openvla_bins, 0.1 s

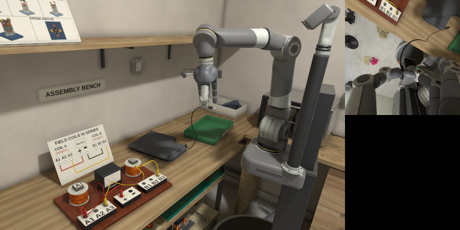R 143 -39 1060, 6 93 36, 23 -36 90, 4, tips 0 -15 159, 30 94 177, 0 12 161, -30 93 177. Base. Camera 743, 5 -93 -36

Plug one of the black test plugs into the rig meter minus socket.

120 134 113 131 111 134 0 128 129 127 128 128 128 128 128 128 128 129 128 128 128 128
